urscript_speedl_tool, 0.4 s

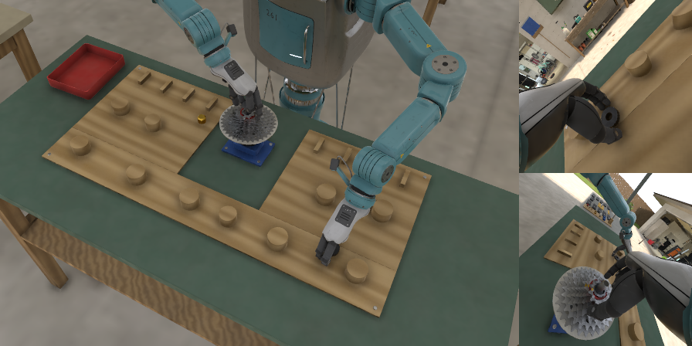R -19 818 842, 10 99 -1, 68 -8 -73, 42, tips 15 7 124, 15 86 125, 6 44 74. L 181 945 528, 0 100 0, 54 0 84, 51, tips 15 -14 124, 24 -80 126, 6 -80 125. Base. Camera 960, 1 79 62, 100 -2 0

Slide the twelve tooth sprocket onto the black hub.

speedl(in_tool([-0.004, -0.003, 0.002, -0.09, 0.10, 0.51]), a=5) # right
rq_move(142) # right
set_thumb([0.000, 0.000, 0.000]) # right
set_index([0.000, 0.000, 0.000]) # right
set_middle([0.000, 0.000, 0.000]) # right
speedl(in_tool([0.000, 0.000, 0.000, 0.00, 0.00, 0.00]), a=5) # left
rq_move(120) # left
set_thumb([0.000, 0.000, 0.000]) # left
set_index([0.000, 0.000, 0.000]) # left
set_middle([0.000, 0.000, 0.000]) # left
set_base([0.000, 0.000, 0.000])
